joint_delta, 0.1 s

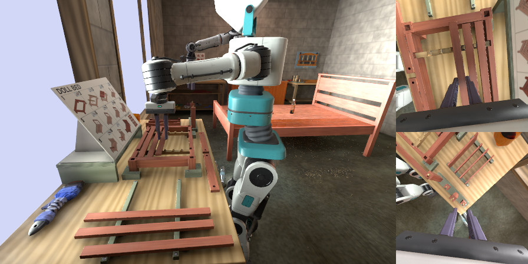R joints -26 125 22 105 -61 75 -28, 419 -380 254, 0 0 -100, 80 -60 0, 30. L joints 83 35 -94 104 -98 85 -5, 433 137 89, -1 3 -100, 96 27 -1, 23. Torso joints 396. Base. Camera 99 896 425, 19 -91 -36, -98 -21 1

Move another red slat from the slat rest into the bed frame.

R500500500501500500501500 L496501502502494490502477 B500500500
